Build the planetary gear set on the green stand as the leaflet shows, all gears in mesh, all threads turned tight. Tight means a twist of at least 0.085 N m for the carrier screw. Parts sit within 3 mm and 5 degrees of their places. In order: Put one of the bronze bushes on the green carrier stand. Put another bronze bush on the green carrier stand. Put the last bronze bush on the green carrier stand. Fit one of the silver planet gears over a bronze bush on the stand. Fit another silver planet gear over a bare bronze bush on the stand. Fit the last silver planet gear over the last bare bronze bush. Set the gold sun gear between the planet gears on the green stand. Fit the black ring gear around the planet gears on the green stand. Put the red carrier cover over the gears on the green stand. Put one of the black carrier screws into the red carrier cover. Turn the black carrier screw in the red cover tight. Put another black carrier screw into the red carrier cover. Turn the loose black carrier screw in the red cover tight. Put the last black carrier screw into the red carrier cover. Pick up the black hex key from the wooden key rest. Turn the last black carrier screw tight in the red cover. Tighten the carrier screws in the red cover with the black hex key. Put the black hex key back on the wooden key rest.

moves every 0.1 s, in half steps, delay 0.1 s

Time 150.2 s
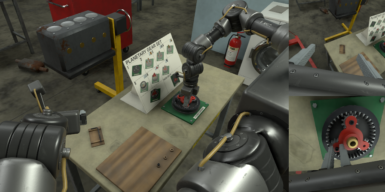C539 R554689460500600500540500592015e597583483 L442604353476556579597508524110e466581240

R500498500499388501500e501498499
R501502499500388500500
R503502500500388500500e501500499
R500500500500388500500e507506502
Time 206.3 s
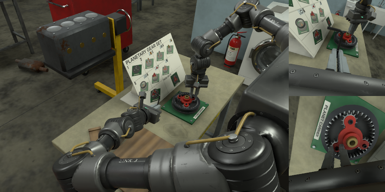C539 R565689474500600500400500502015e610580487 L515669434549538579585500447005e458624323

hold
hold
hold
R500500500501546501500
R500500500501590501500
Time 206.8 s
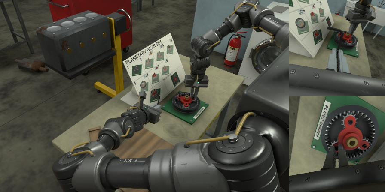C539 R565689474500600500400500502009e610580487 L515668434549538579585500447005e458624323

R500500500500608500500
R500500500500608500500
R500500500500610500500e513512502
R500500500500610500500 Le499494501
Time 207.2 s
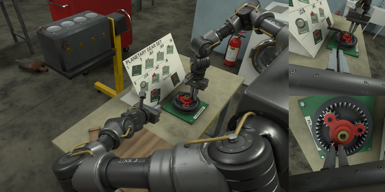C539 R565689474500600500427500568009e612584488 L515669434549538579585500447005e458624323

R500500500500610500500
R500500500500610500500
R500500500500610500500
R500500500500608500500
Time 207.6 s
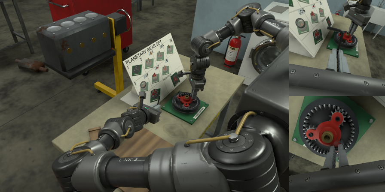C539 R565689474500600500500500600009e614587488 L515669434549538579585500447005e458623324

R500500500500610500500e506510500
R500500500500610500500
R500500500501610499500
R500500500501610499500
